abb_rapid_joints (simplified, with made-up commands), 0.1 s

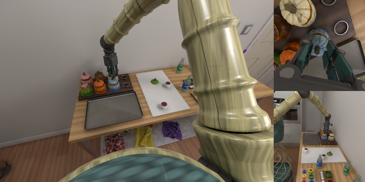R joints 134 5 27 91 -28 -51 82, 796 -34 151, 0 1 -100, -73 -68 0, 30. Torso joints 650. Base. Head -16 45. Camera 128 -23 620, 67 -20 -71, -28 -96 0
MoveAbsJ [134.3,5.0,26.9,91.2,-28.5,-51.1,82.4], v10, fine, tool0;
g_MoveTo 30.0;
Set_torso [649.7];
Set_base [0.0,0.0,0.0];
Set_head [-16.3,45.3];

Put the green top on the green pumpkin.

MoveAbsJ [135.9,6.5,26.4,91.6,-28.2,-52.5,81.0], v200, fine, tool0;
g_MoveTo 34.0;
